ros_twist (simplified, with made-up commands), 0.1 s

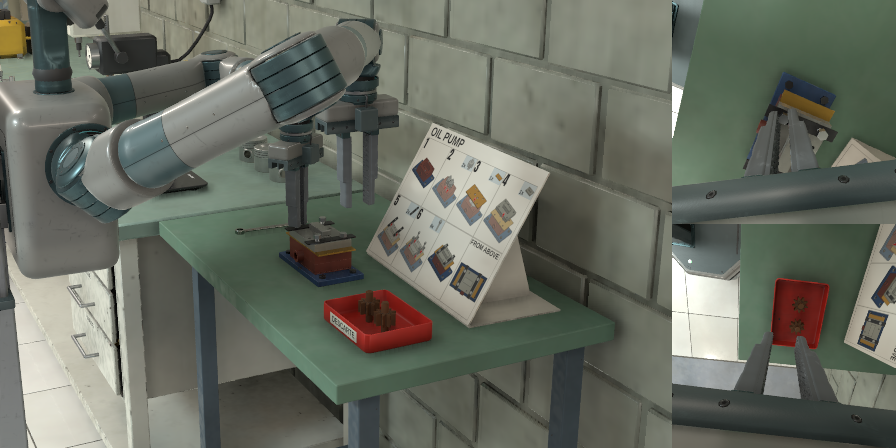R 480 -302 244, 0 0 -100, 100 0 0, 30. L 521 62 94, 0 0 -100, 83 56 0, 12. Camera -249 -1834 756, 39 87 -31, 91 -41 0

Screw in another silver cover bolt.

right_twist: {linear: {x: 0.000, y: 0.000, z: 0.000}, angular: {x: 0.00, y: 0.00, z: 0.00}}
right_gripper: {position: 0.030}
left_twist: {linear: {x: 0.000, y: 0.000, z: 0.000}, angular: {x: 0.00, y: 0.00, z: 0.00}}
left_gripper: {position: 0.027}
